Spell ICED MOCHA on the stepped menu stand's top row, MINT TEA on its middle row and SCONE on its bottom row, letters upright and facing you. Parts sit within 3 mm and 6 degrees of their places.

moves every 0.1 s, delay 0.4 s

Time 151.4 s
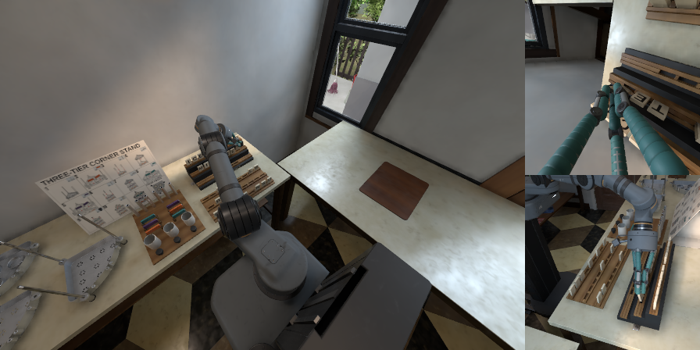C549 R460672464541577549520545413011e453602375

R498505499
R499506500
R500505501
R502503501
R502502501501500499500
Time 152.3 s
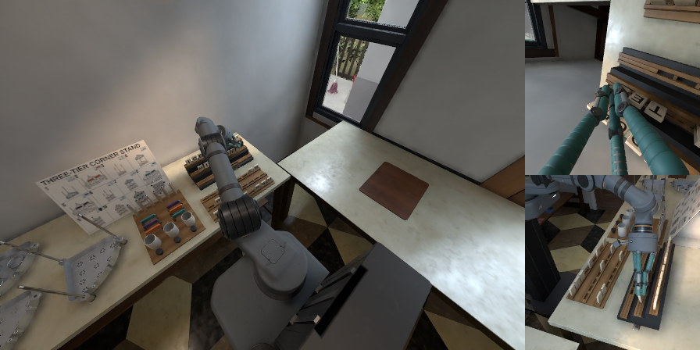C549 R460675464541577549519545413011e452604376

R495501502
R494501503501500499500
R494502502502499499500
R495504501502499499500
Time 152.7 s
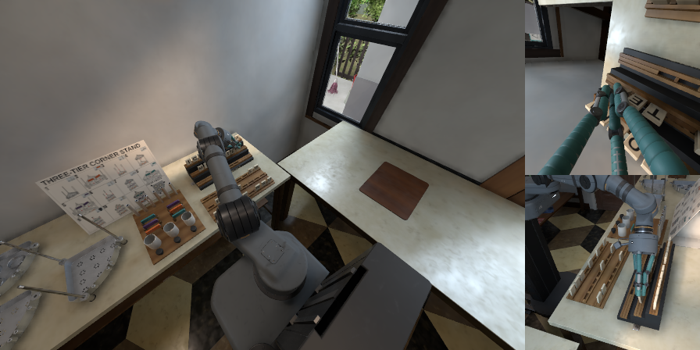C549 R459676464544573552522547415011e450607375

R496503500
hold
hold
hold
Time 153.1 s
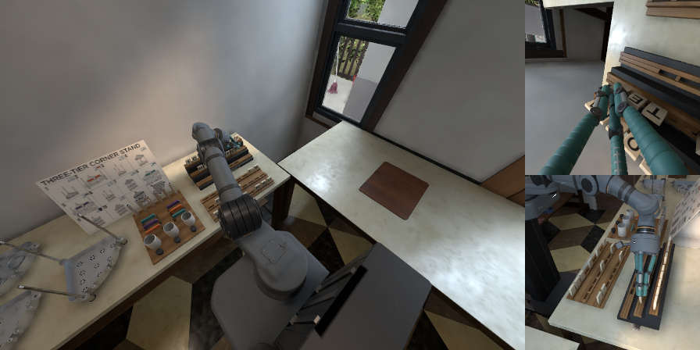C549 R458676464546571553522548415011e449610375

R497500501500499500515
hold
hold
hold
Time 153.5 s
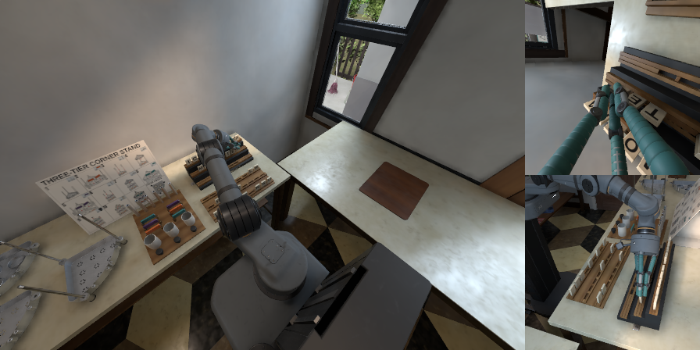C549 R458677464547571553523548415011e449610374

hold
hold
R500499501
R500493501
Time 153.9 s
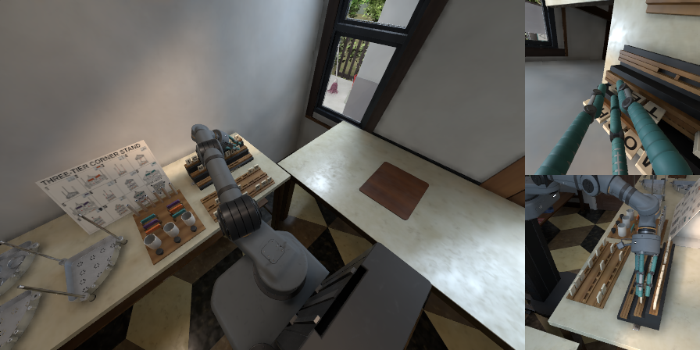C549 R457677464546571553523548416026e449610374

R502486498
R507483488
R513484477499501499500
R520490465498501498500e500469473
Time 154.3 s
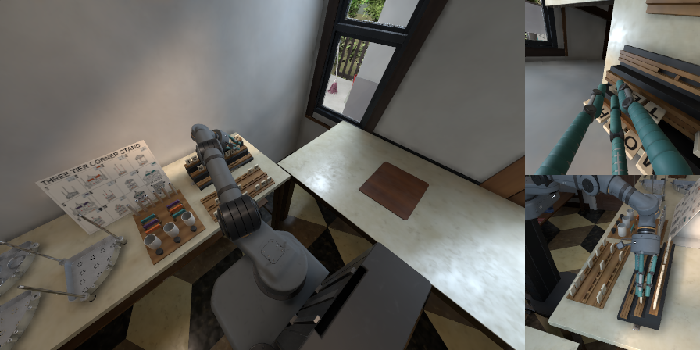C549 R457676465546571553523548416026e449609374

R526498458498501497500
R528503455498501497500
R529507455497501497500
R529510456497502497500
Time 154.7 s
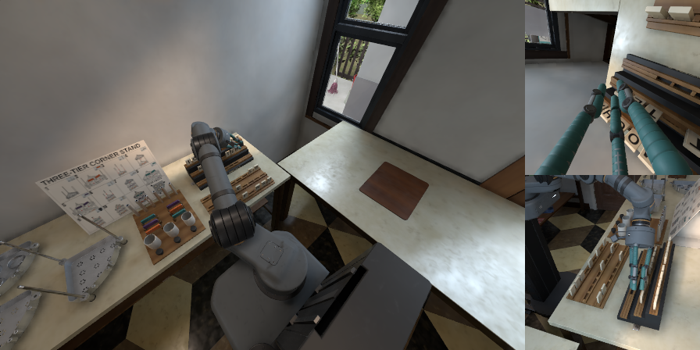C549 R463670456547571552524547415026e448596366

R529511456497502497500
R528512456497502497500
R528512456497502497500
R527514457497502497500
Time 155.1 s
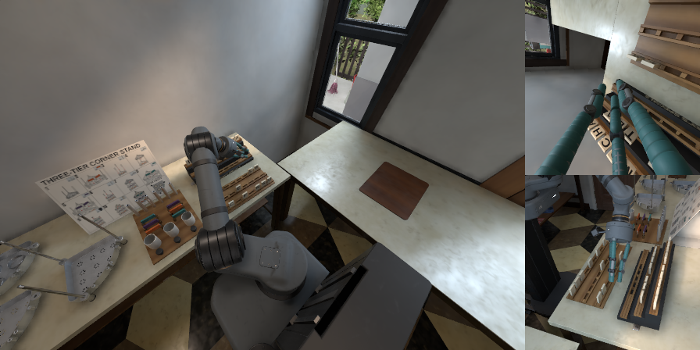C549 R475672436550570550525544414026e451587353

R526514459497501497500
R524514462498501497500
R520513467498501497500e509505483
R515511475
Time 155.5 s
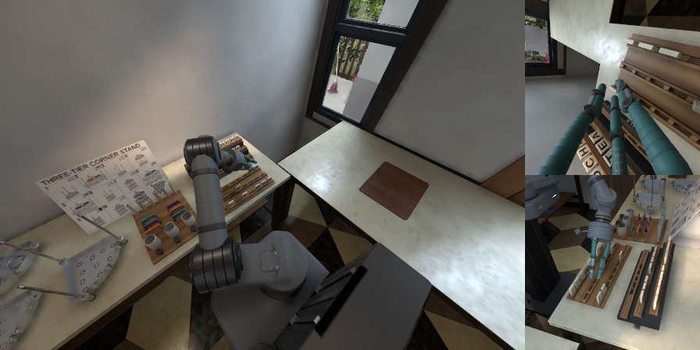C549 R486677417553570547526540412026e456584343

R509507483
R504503493499501499500
hold
hold
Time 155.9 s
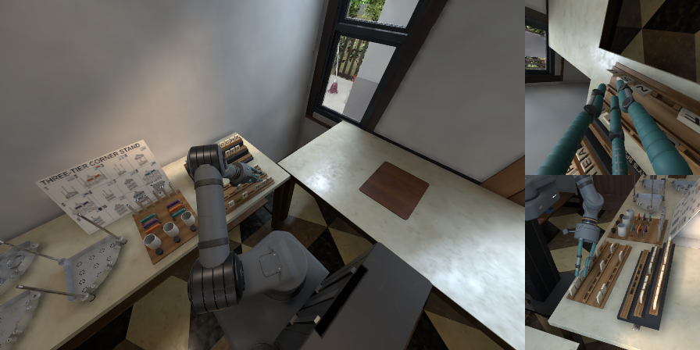C549 R495682403556569546527537411026e460584335

hold
R502504503
R504508507
R505512508
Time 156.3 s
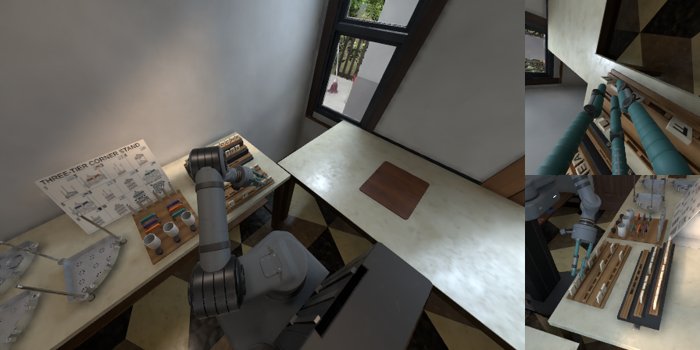C549 R496683401557569545526536411026e461585335

R505512506
R504508502
hold
R500500500
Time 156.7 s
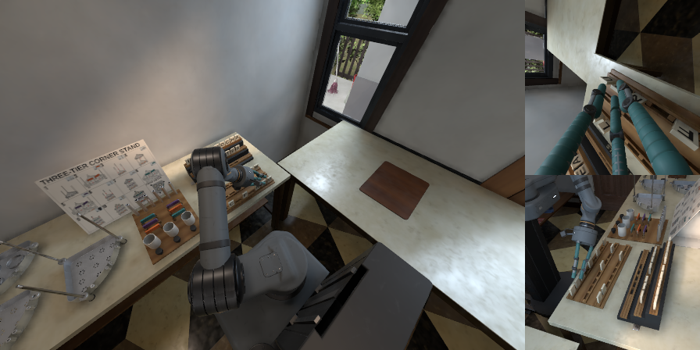C549 R498686403557569544526536410026e461587337

hold
R500500500500500500483
hold
hold
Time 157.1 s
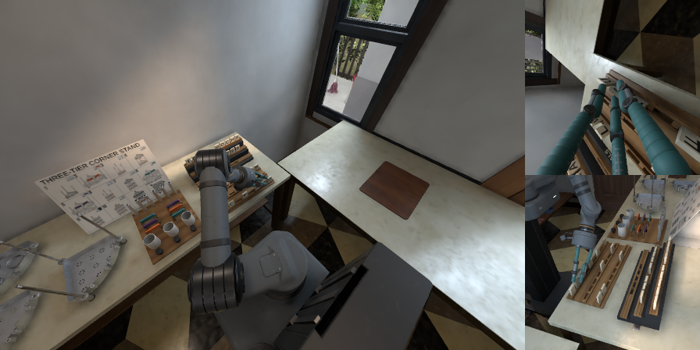C549 R499688404557569544526536410026e462589338

hold
hold
hold
R500498500
R500493500500500500497
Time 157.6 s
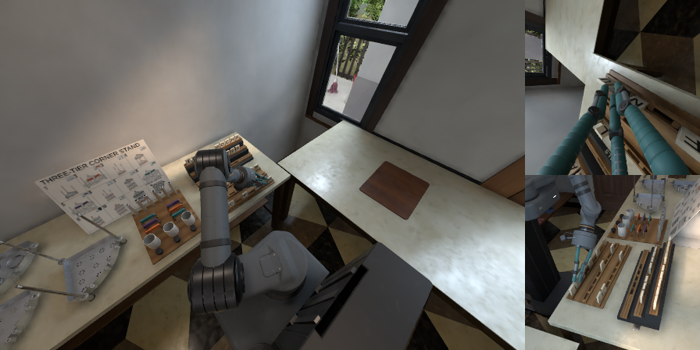C549 R499688404557569544526536410011e462589338

R498487501
R490483506
R481482511499500501500
R468483514498500502500
R458485515
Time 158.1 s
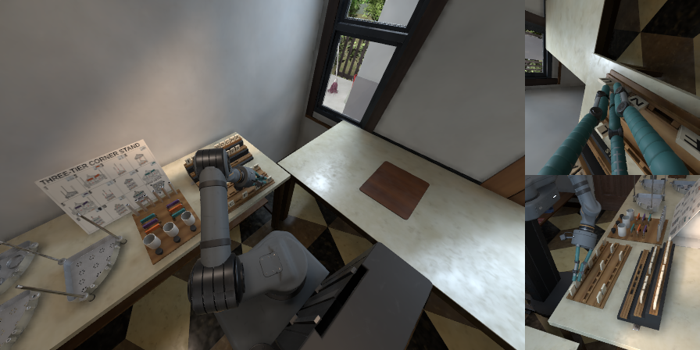C549 R499686404557569545526536410011e462587337

R453488515499499501500
R452490514499499502500
R452491513498499502500
R452493513498499502500
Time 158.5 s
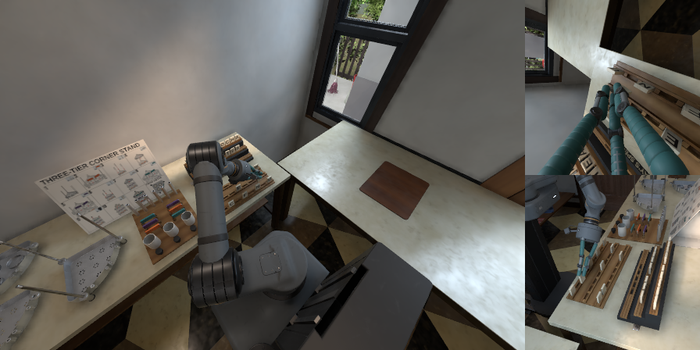C549 R488678409555571543526535410011e454582340

R451495512499499502500
R451496511499499502500
R450497511499499503500
R451499511499499503500
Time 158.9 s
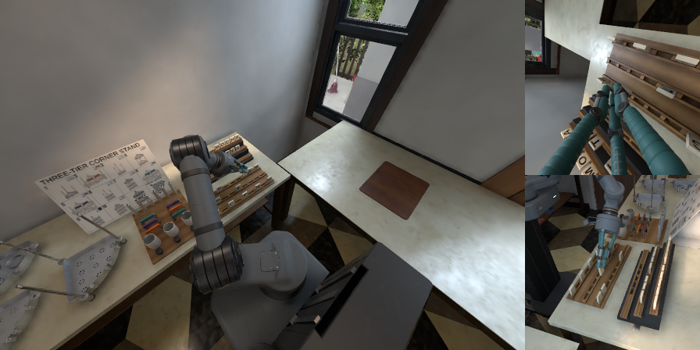C549 R467674414553573542526533409011e444582343

R453503510499499502500e480523507
R456507509499499502500
R466511506
R480514505500499501500
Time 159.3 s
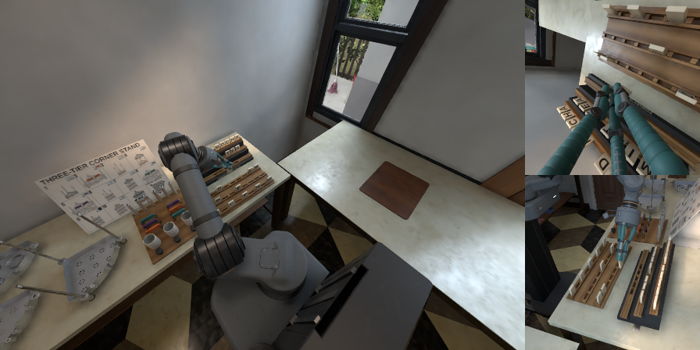C549 R446673419551576541525532409011e434587347

R491513503500499501500
R497509502
R499504501
hold
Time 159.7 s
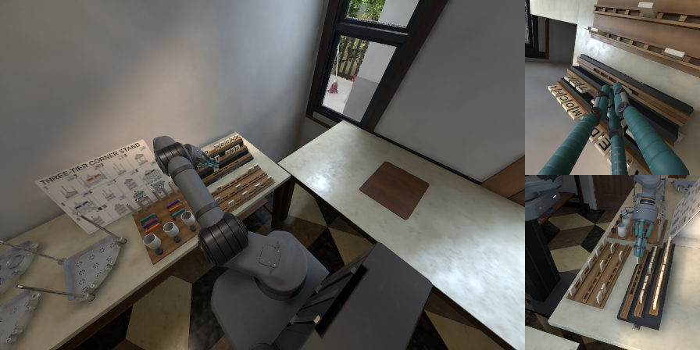C549 R429676422549578540525531408011e428599351

hold
hold
R501501500
R501503499
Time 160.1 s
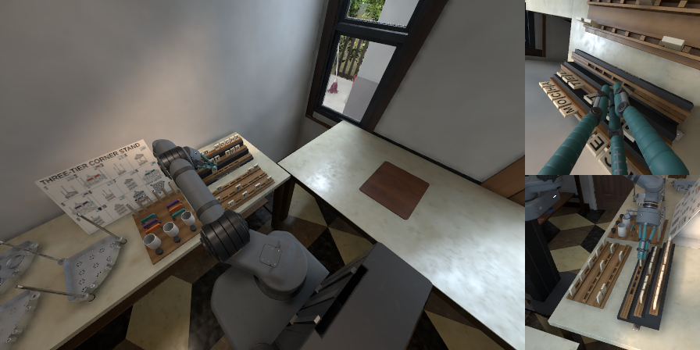C549 R427680423548578540525531408011e427601352

R501505498
R501506498
R501506499
R501505501
R502502502
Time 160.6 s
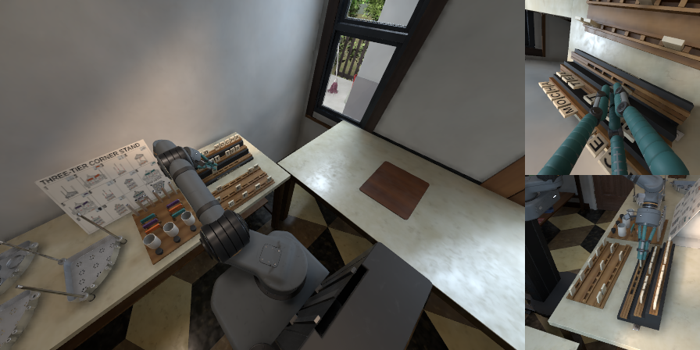C549 R428680422548578540525531408011e427601351

R502501502
R500502500502500498500
R498504499503500496500
R498505498504500496500
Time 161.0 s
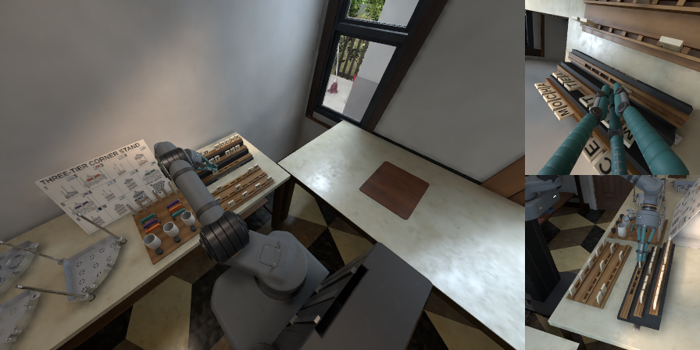C549 R428683422548578540525531408011e427602352

R498504498503500496500
R498503498503500497500
hold
R499501499
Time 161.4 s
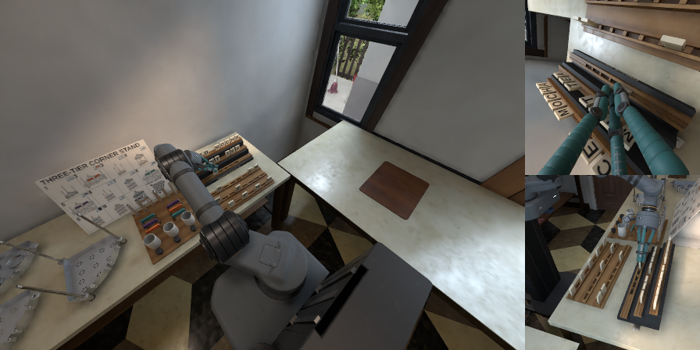C549 R428684422551575542527533409011e425605351

hold
hold
R499500500500500500516
hold
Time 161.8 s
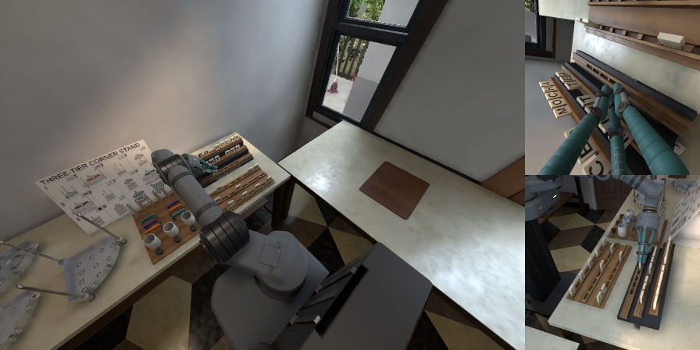C549 R428685422554572545528535411011e424607350

R500500500
hold
hold
hold
R500497500
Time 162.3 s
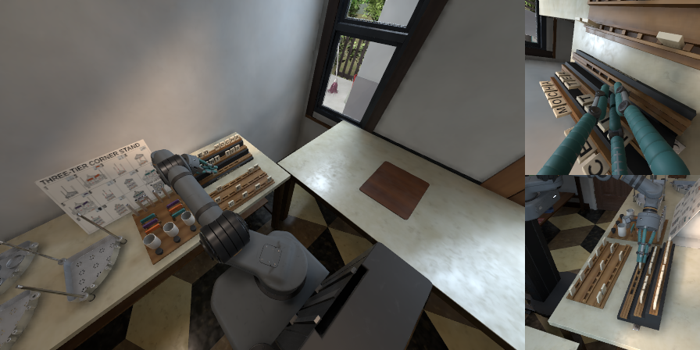C549 R427685422554572545528535411021e424608350

R500490500
R503484495
R506481487
R510483476
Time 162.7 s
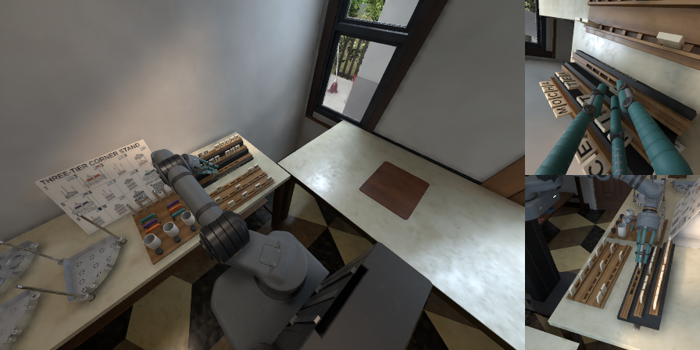C549 R427685422553572545528535411027e424607350

R516488465500501499500e504471471
R521494458
R522498455
R522501456500501499500
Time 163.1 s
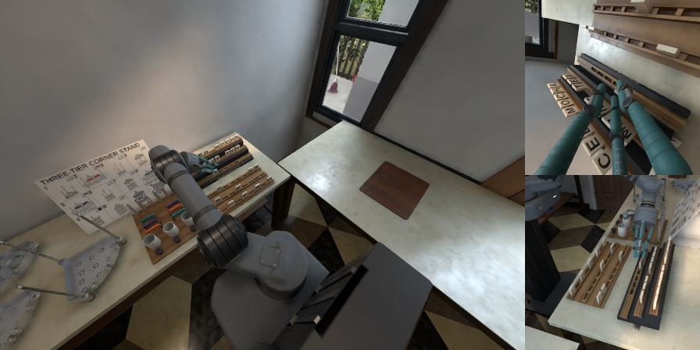C549 R430678416553572545528535411027e425597344

R521504456
R521506456500502498500
R522507456
R521509459
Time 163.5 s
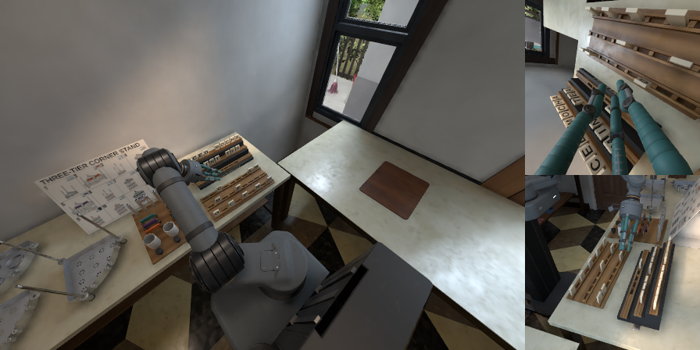C549 R439676398554571545528536411027e428585331

R519510463500501499500
R515509471e505502482
R511508479e503502489
R507505487e500502496
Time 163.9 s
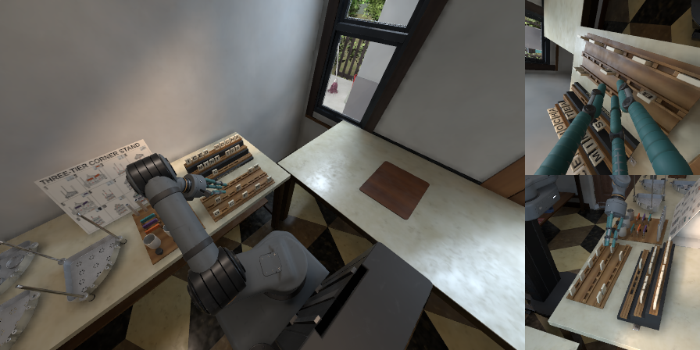C549 R448679379555570545527536411027e430581320

R503502495e500502498
R500501499500501500500
R500500500500501500500
hold
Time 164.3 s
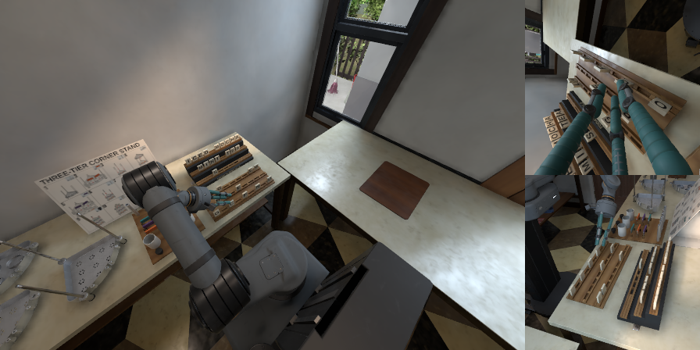C549 R453682369556570545527536411027e431580314

hold
hold
R503505500
R506511500
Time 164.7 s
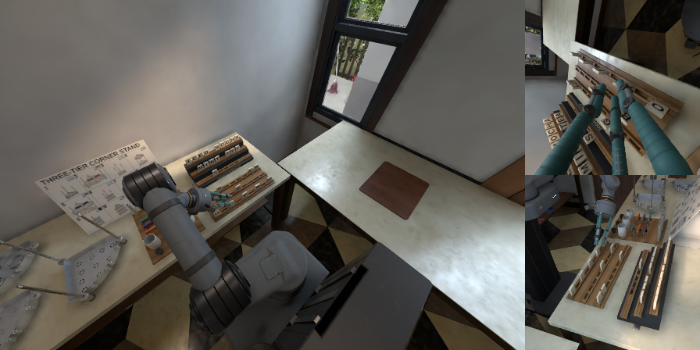C549 R454683369556570545526536411027e432581314

R507514502
R506513504
R504508503
hold
